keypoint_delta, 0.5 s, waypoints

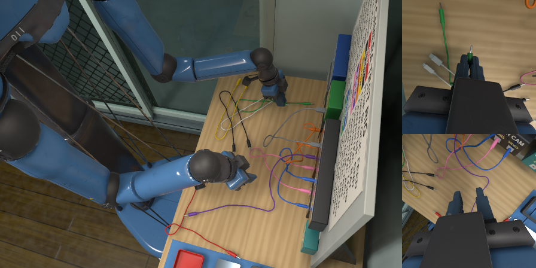R -13 912 355, 42 88 24, 49 0 -87, 28. L 126 1068 687, 31 94 -14, -41 0 -91, 8. Base. Camera 1156, -14 87 47, 99 16 0

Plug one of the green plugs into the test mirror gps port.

R500500500 L405476467469499481479499453 B500500500
